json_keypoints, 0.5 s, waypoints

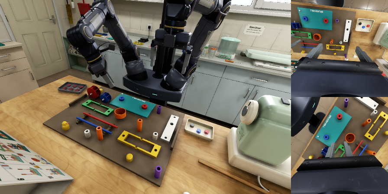R 487 -61 182, -27 34 -90, 78 62 0, 29. L 459 183 310, 0 0 -100, 0 100 0, 110. Base. Camera 935 299 491, -77 -31 -56, -42 90 7
{"right": {"points": [520.0, -102.2, 289.5, 468.2, -76.4, 181.6, 506.2, -46.3, 181.5]}, "left": {"points": [458.9, 183.3, 430.4, 458.7, 248.2, 310.4, 458.7, 118.2, 310.4]}, "base": [0.0, 0.0, 0.000]}

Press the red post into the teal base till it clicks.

{"right": {"points": [575.0, -111.7, 189.6, 539.3, -38.3, 98.4, 587.3, -31.0, 98.4]}, "left": {"points": [458.6, 183.2, 430.5, 458.5, 248.1, 310.4, 458.5, 118.1, 310.5]}, "base": [0.1, 0.0, 0.000]}
